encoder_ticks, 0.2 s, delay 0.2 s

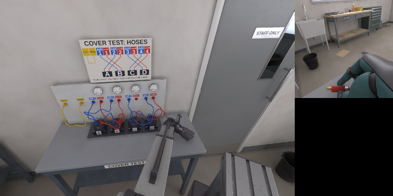R joints 82 73 108 -58 -69 155, -26 -656 889, -24 -64 -73, -94 35 0, 0, tips 11 39 122, 22 58 122, 7 33 70, -8 29 65, -17 31 57. Torso joints 699. Base. Head -64 35. Camera -10 90 1696, 35 -74 -58, -90 -43 0
2976,2874,108,1385,1259,3807,0,11,39,122,22,58,122,7,33,70,-8,29,65,-17,31,57,699,0,0,2048,1316,2449

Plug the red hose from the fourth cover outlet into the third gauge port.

2976,2874,108,1384,1259,3807,0,18,63,112,20,40,115,7,33,69,-9,29,63,-15,30,65,699,0,0,2048,1316,2449
